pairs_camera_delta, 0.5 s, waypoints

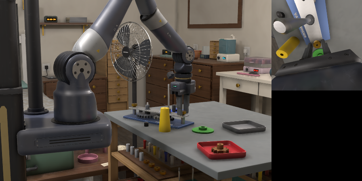R 188 82 1567, 1 99 16, 66 -12 74, 33. Base. Camera 389, -1 -99 -16

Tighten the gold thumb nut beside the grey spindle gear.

position x=+0 y=+0 z=+1 rotation rx=-0.6 ry=-40.1 rz=-6.5 grip=-33
